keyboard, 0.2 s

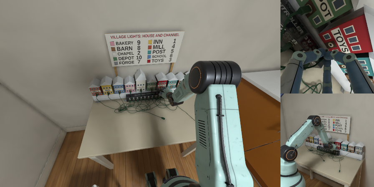R 209 595 627, -12 47 87, 82 -44 35, 1, tips 0 -13 146, 0 0 140, -11 6 146. Base. Camera 1503, 0 71 70, 100 0 0

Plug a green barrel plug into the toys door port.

> a1 w10 i1 x1
